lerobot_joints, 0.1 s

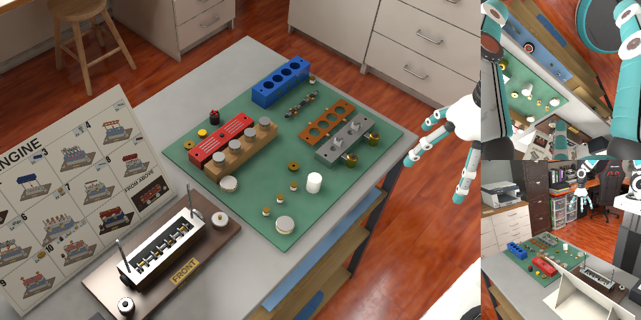R joints 51 12 129 0 39 -141, 307 -308 269, 0 0 -100, 0 100 0, 158, tips 0 -90 147, 85 -28 147, 53 73 147, -53 73 147, -85 -28 147. Torso joints 862. Base. Camera 149 365 951, 47 -41 -78, -65 -76 1
{"j1.pos": 51.5, "j2.pos": 11.9, "j3.pos": 128.6, "j4.pos": 0.0, "j5.pos": 39.5, "j6.pos": -141.4, "grip.pos": 100, "thumb_x.pos": 0.0, "thumb_y.pos": -89.8, "thumb_z.pos": 146.7, "index_x.pos": 85.5, "index_y.pos": -27.9, "index_z.pos": 146.7, "middle_x.pos": 52.8, "middle_y.pos": 72.8, "middle_z.pos": 146.7, "ring_x.pos": -52.8, "ring_y.pos": 72.8, "ring_z.pos": 146.7, "little_x.pos": -85.5, "little_y.pos": -27.9, "little_z.pos": 146.7, "t1.pos": 862.1, "forward.pos": 0.0, "left.pos": 0.0, "turn_left.pos": 0.0}

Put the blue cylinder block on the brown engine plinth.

{"j1.pos": 51.7, "j2.pos": 12.3, "j3.pos": 128.2, "j4.pos": 0.0, "j5.pos": 39.6, "j6.pos": -141.7, "grip.pos": 100, "thumb_x.pos": 0.0, "thumb_y.pos": -89.8, "thumb_z.pos": 146.7, "index_x.pos": 85.5, "index_y.pos": -27.9, "index_z.pos": 146.7, "middle_x.pos": 52.8, "middle_y.pos": 72.7, "middle_z.pos": 146.7, "ring_x.pos": -52.8, "ring_y.pos": 72.7, "ring_z.pos": 146.7, "little_x.pos": -85.5, "little_y.pos": -27.9, "little_z.pos": 146.7, "t1.pos": 862.1, "forward.pos": 13.4, "left.pos": -27.9, "turn_left.pos": 0.0}
